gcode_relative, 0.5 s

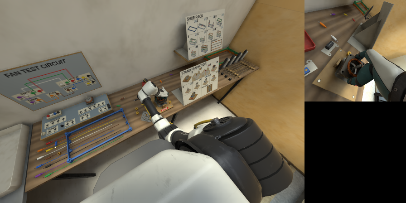R 455 -338 887, 0 0 -100, 1 -100 0, 72, tips 15 7 125, 24 94 127, 6 92 125, -9 40 58, -21 40 53. Base. Head -29 55. Camera 54 -37 1553, 50 -28 -82, -49 -87 0

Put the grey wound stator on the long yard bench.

G91 G1 X1.4 Y1.5 Z91.7 A0.1 B0.0 C1.0 S56.6
M100 (thumb) 1.0 0.2 0.2
M100 (ring) -0.9 0.9 -0.3
M100 (little) -0.3 1.1 -0.7
